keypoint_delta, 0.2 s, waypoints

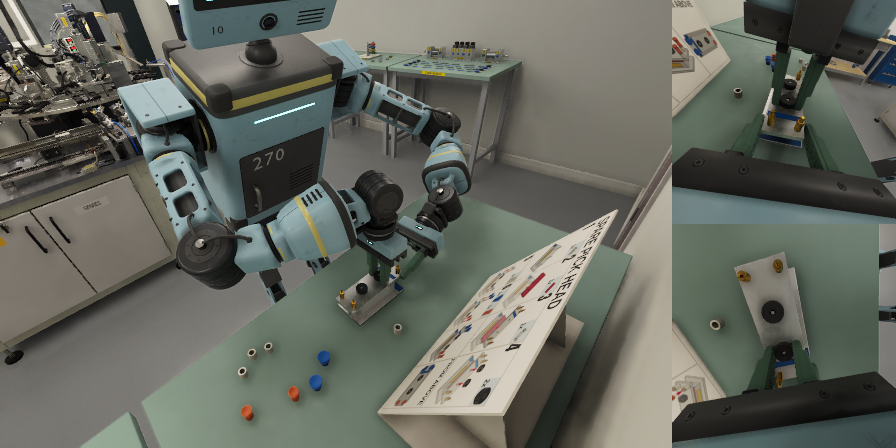R 51 513 487, 0 100 0, -64 0 77, 24. L 88 526 520, -69 38 -61, -66 1 75, 54. Base. Camera 1424, -5 60 80, 100 9 0

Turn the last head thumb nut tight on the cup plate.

R500500500484500518515500482 L500500500506500492493500507
